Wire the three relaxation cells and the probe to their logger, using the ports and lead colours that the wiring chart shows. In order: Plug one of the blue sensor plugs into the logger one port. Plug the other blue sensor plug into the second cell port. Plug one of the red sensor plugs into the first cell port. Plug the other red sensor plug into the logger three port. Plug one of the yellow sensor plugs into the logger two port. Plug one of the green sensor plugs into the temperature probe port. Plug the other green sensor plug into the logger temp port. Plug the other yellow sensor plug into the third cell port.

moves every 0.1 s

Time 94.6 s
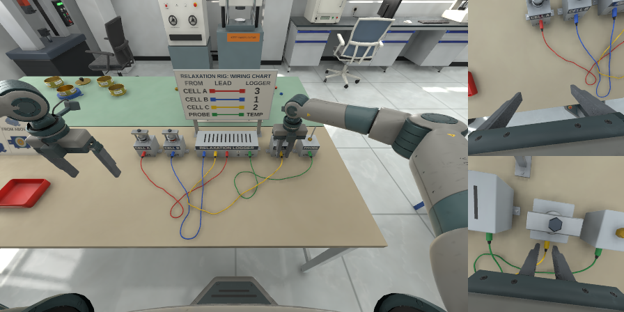C548 R554651387500600500600500502032e614566329 L387614332500600500600500502128e346509266 E500549

R501451459
R501442455
R501434452
R501434451
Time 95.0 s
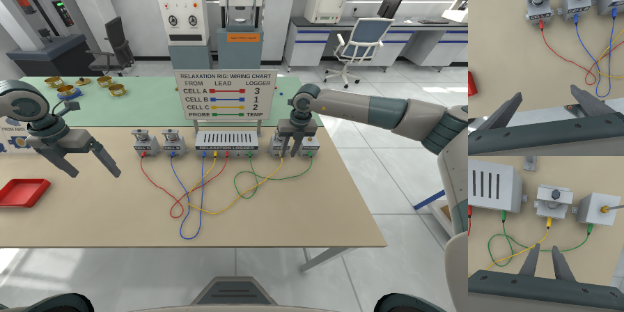C548 R555633374500600501600500502032e624557324 L387614332500600500600500502128e346510267 E500549

R501439451
R501452456498500500540
R501468465498500500540
R501482476498500500540e507490495
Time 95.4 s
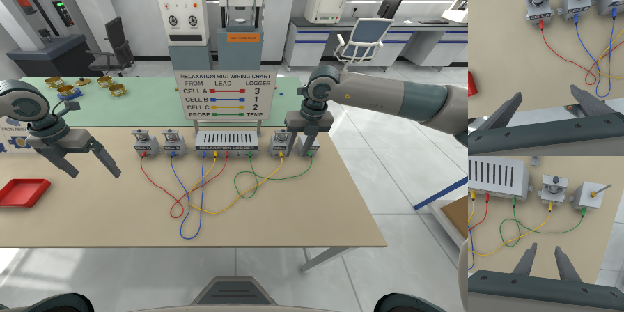C548 R555617361500600501600500502047e630549320 L387614332500600500600500502128e346509267 E500549

R500492486499500500517e502493498
hold
hold
hold
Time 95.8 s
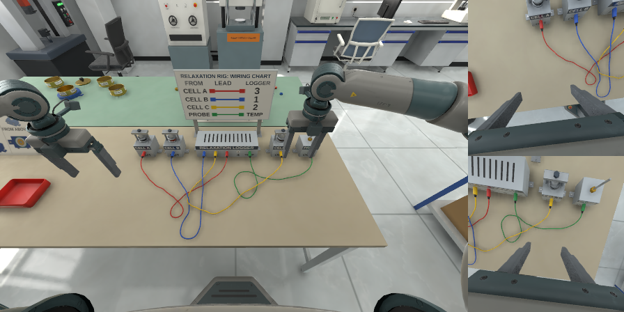C548 R555614356500600500600500502080e631547319 L387614332500600500600500502128e346509267 E500549

hold
hold
hold
hold
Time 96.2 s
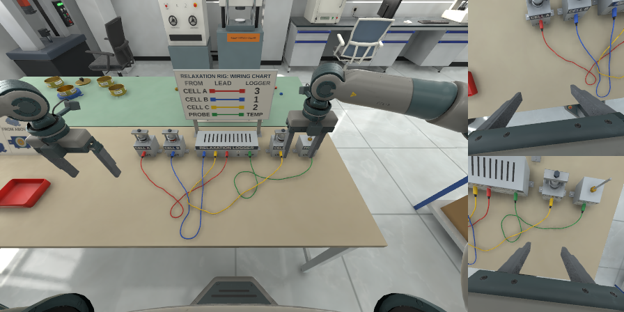C548 R555614356500600500600500502080e631547319 L387614332500600500600500502128e346509267 E500549

hold
hold
hold
hold
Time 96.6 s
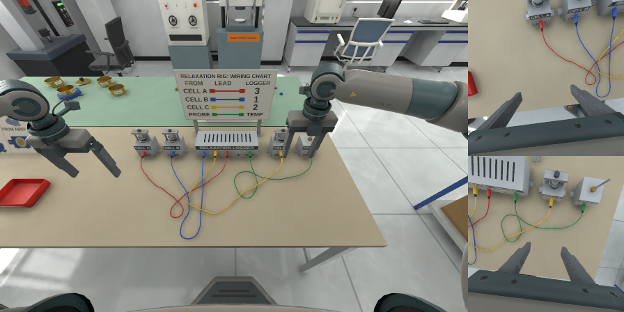C548 R555614356500600500600500502080e631547319 L387614332500600500600500502128e346509267 E500549

done
